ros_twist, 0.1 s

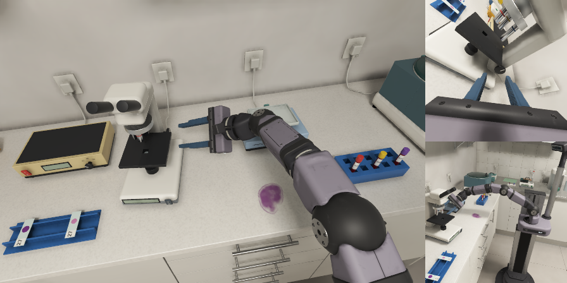R 319 -688 1017, 77 -46 -44, -11 -78 62, 54. Camera 278 -136 1530, -6 -70 -71, -99 15 -6

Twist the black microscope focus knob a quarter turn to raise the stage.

twist: {linear: {x: -0.100, y: 0.052, z: 0.148}, angular: {x: 0.09, y: 0.04, z: 0.07}}
gripper: {position: 0.094}
